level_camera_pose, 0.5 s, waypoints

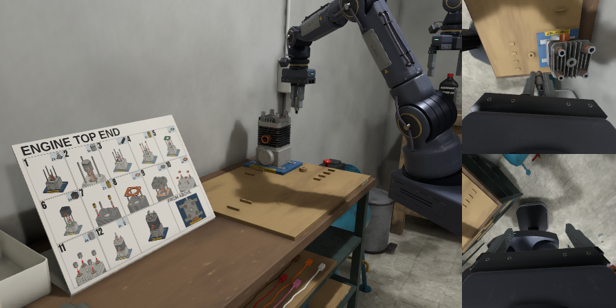R 726 88 1335, 0 100 0, 96 0 29, 110. L 229 197 1339, 0 100 0, -68 0 74, 15. Base. Camera 1298, 0 27 96, 100 0 0
R682522584500600500596500529110 L557549585500600500432500574015 B500500500

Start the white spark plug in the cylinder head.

R681522584 L540549595500600499401500512000
